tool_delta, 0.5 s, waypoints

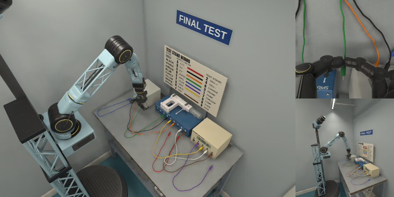R -97 1230 1170, 3 100 2, -64 0 77, 0, tips 0 -13 158, 30 119 161, 0 7 160, -30 119 161. Camera 1326, -3 69 72, 100 4 0

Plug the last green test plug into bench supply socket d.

R514576539500502500500t500506496i500501499m500491495r500500500
